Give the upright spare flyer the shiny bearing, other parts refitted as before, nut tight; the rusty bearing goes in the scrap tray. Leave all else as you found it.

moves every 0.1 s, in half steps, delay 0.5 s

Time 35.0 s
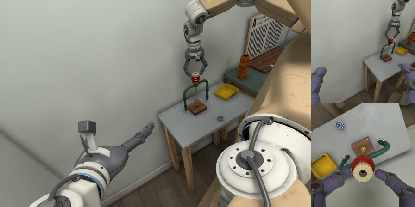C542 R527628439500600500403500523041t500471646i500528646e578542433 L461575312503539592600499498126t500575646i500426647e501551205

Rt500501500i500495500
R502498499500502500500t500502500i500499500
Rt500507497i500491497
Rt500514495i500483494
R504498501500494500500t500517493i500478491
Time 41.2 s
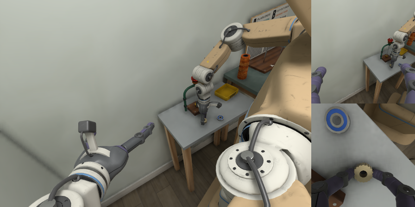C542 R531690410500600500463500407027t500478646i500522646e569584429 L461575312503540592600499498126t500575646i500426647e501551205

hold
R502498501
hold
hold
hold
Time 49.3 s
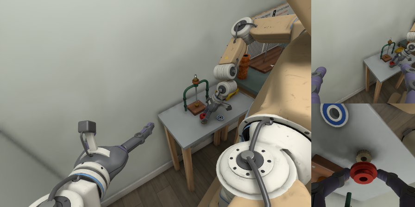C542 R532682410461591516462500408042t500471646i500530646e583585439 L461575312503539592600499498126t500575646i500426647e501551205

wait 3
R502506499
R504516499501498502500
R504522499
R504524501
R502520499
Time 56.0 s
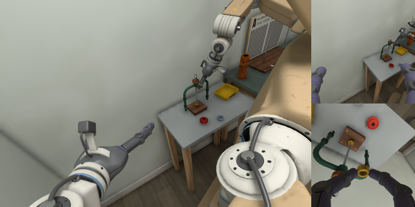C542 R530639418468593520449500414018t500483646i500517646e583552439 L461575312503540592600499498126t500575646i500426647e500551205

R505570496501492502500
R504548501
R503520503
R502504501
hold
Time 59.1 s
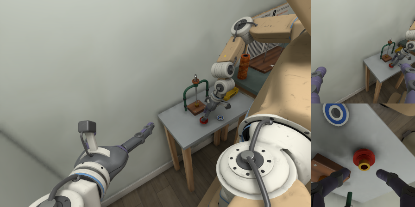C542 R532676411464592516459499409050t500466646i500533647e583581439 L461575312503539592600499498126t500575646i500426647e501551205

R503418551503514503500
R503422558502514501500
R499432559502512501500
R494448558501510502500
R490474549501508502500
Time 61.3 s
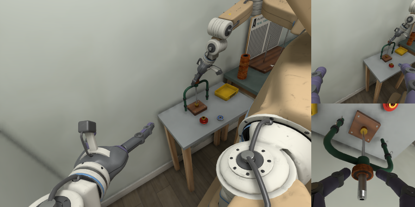C542 R527639438465590527438500421041t500471646i500529647e594556444 L461575312503540592600499498126t500575646i500426647e501551205

Rt500534484i500455474
R504496501t500536481i500452469
Rt500536481i500451469
Rt500535482
hold
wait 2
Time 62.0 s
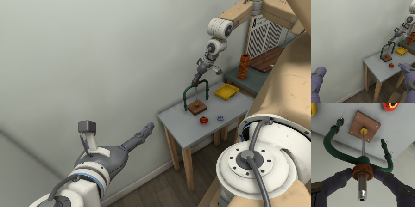C542 R527639438465590527438500421031t500476645i500523646e594556444 L461575312503540592600499498126t500575646i500426647e501551205

hold
R504494499e499490498
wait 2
R504488499
R504482499
R503478497
R504476499
R506472498
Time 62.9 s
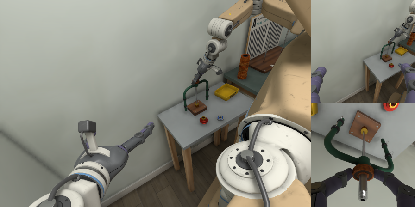C542 R527639438465590527438500421030t500476645i500523646e594555444 L461575312503540592600499498126t500575646i500426647e501551205

R505470496
R505466496
R506462498
R506454498
R506454498
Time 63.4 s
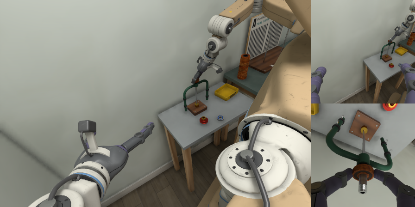C542 R527636438465590527438500421030t500476645i500523646e594553444 L461575313503540592600499498126t500575646i500426647e501551205

R516466506498502499500e515474495
R532486516497504497500e527478500
R552512526497506497500e542494508
R569530534494508495500
R578540537492510494500
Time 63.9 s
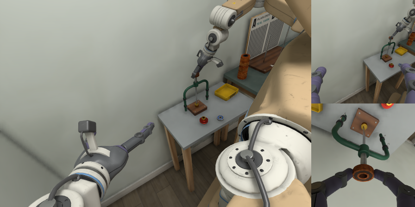C542 R528626438465590527438500421030t500476645i500523646e596546443 L461575312503539592600499498126t500575646i500426647e501551205

R580546539494512493500
R578552537494512493500
R575556536494510493500
R575560536494510493500
R575564534494512493500
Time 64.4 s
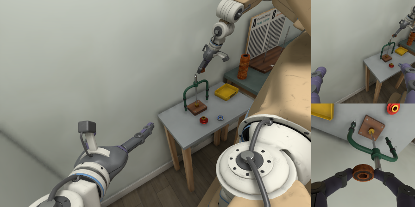C542 R538626443469591526435499424030t500476645i500523646e606545445 L461575312503539592600499498126t500575646i500426647e501551205

R570566533494512493500
R565568531494512495500
R563574529494510495500
R556578527494510493500
R544578520494510493500
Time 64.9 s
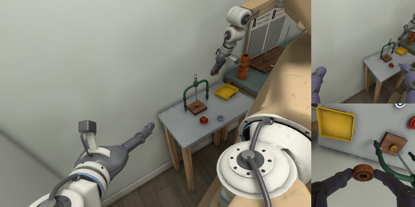C542 R561644455478595522427499432030t500476645i500523646e627559448 L461575312503539592600499498126t500575646i500426647e501551205

R531572514496510495500
R519558507499508496500
R509538502
R504518499
hold
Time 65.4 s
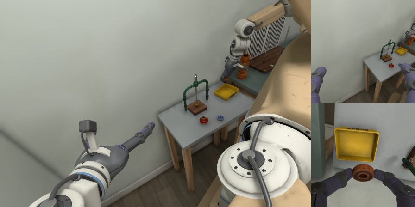C542 R576663462485597519420499439030t500476645i500523646e633567447 L461575313503540592600499498126t500575646i500426647e500551205

hold
hold
hold
R500496500498500501500
R499504498t500530487i500457476
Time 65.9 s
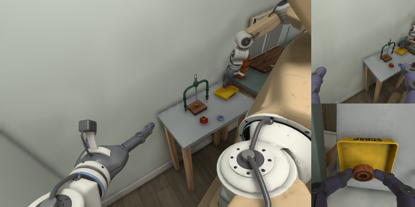C542 R581677465489598518417500444030t500476645i500523646e631573448 L461575313503540592600499498126t500575646i500426647e501551205

R496520495t500524490i500463482
R494532493t500521492i500468485
R494538495t500519494i500471488
R499538496501498502500t500517495i500473490
R501534498t500516495i500475491
R502522499t500509497i500487496
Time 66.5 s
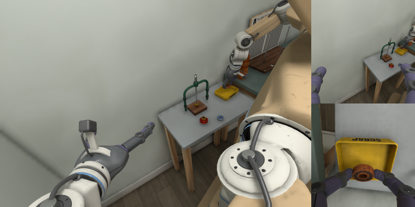C542 R580679464488598517417500444031t500476645i500524646e630574448 L461575313503540592600499498126t500575646i500426647e500551205

R502508499t500501500i500499500
Rt500498500i500502500
Rt500496500i500504500
R502498499
hold
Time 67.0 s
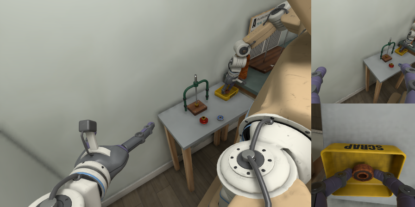C542 R579689463488598517418499443032t500475646i500523646e626579448 L461575313503540592600499498126t500575646i500426647e500551205

Ri500502500
hold
hold
hold
hold
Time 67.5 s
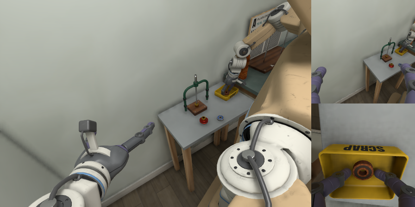C542 R579689464488598517418499443041t500471646i500528647e626580448 L461575313503540592600499498126t500575646i500426647e501551205

hold
R499500498
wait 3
R502482499
R501466498t500495500i500504500
R497454489502496501500
R490448474503488503500i500504500
R480450447503484503500e507474502
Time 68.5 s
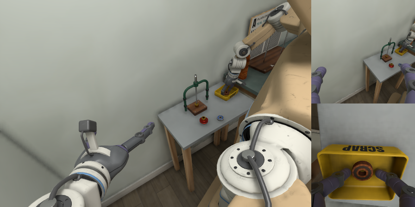C542 R579690463488598517418499443042t500470646i500529647e626580448 L461575313503540592600499498126t500575646i500426647e500551205

R471458423504482505500
R464468408506480505500
R463482405506480505500
R463492403504480505500
R463498403504478507500e432514502
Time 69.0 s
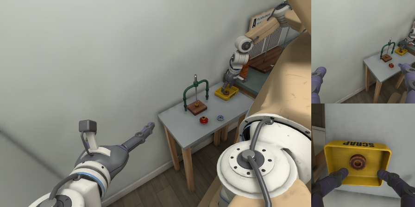C542 R577679460485597518421499439050t500466646i500533647e630576448 L461575313503540592600499498126t500575646i500426647e501551205

R463504405504478507500e420520497
R462508407504480505500
R464516415504482505500
R471520429504484505500
R481524458503490503500
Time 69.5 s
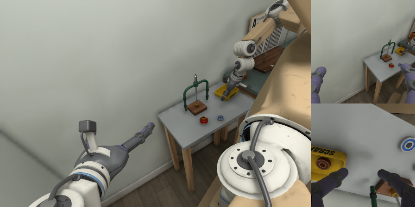C542 R566674432476595519436499423051t500466646i500533647e618576449 L461575313503540592600499498126t500575646i500426647e500551205

R492524479501494502500
R498514494
hold
hold
hold
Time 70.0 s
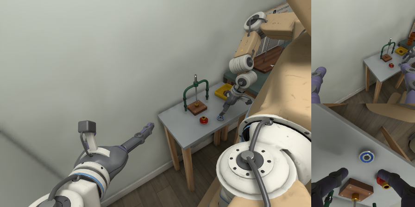C542 R557679411469593518448500414051t500466646i500533647e598586444 L461575312503540592600499498126t500575646i500426647e500551205

R499508504
R498520509
R500528506502502499500
R499530504t500505500i500495500
R501528502
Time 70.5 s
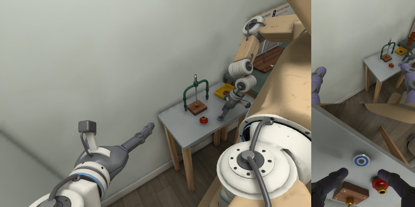C542 R556681411469593518449499414051t500466646i500533647e598588444 L461575312503540592600499498126t500575646i500426647e500551205

R502524501i500495500e503510497
R502512499t500505500i500495500
R502502499i500495500
Rt500505500i500495500
Rt500505500i500495500
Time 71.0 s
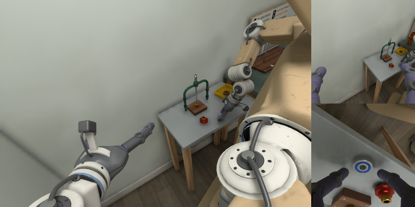C542 R555689412469593519449501414045t500469646i500530647e600592443 L461575312503540592600499498126t500575646i500426647e500551205

Rt500502500i500495499
Rt500506498i500489497
R502496501t500510496i500483494
R502478501
R500458500500502500500t500508498i500488497
R495432504500504500500t500505499i500493498
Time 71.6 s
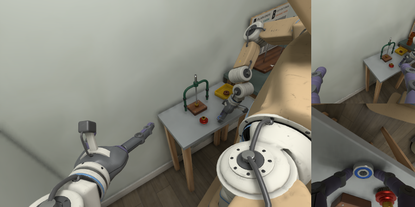C542 R555690412469593519449500414035t500474646i500526647e600593443 L461575312503540592600499498126t500575646i500426647e500551205

R490412507498504501500t500506499i500491498e469436509
R488400514500504500500t500508498i500489497
R483394520502504499500t500509498i500487497
R478396525502506499500t500510497i500485496
R473402529t500511497i500484495
R468404533499506498500i500483495
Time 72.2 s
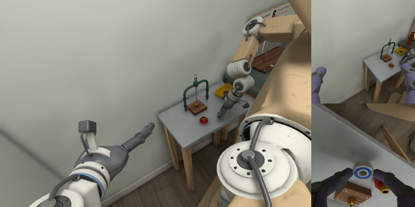C542 R554677413469593519447499415033t500474646i500524646e597584445 L461575312503539592600499498126t500575646i500426647e500551205

R463404536e510408493
R459408537500504500500e511408486
R454408541500504500500e512426486
R453418545500504500500e509452487
R450424548500504500500e502462487
